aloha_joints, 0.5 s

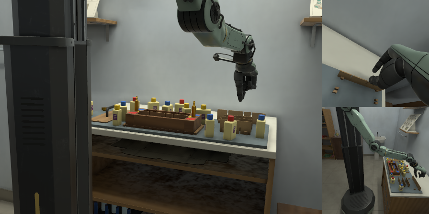R joints -55 30 54 6 -41 -8, 461 609 127, 4 10 -99, 49 87 11, 4, tips 19 39 149, 21 73 150, 8 52 90, -13 48 80. Torso joints 832. Base. Camera 113 -706 327, 1 98 -19, 100 0 3
[-0.962, 0.530, 0.937, 0.112, -0.719, -0.146, 0.03, 0.019, 0.039, 0.149, 0.021, 0.073, 0.150, 0.008, 0.052, 0.090, -0.013, 0.048, 0.080, 0.832, 0.000, 0.000, 0.000]

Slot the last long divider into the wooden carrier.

[-0.973, 0.542, 0.881, 0.050, -0.659, -0.074, 0.03, 0.020, 0.040, 0.148, 0.021, 0.073, 0.150, 0.008, 0.052, 0.090, -0.013, 0.048, 0.080, 0.832, 0.000, 0.000, -0.001]
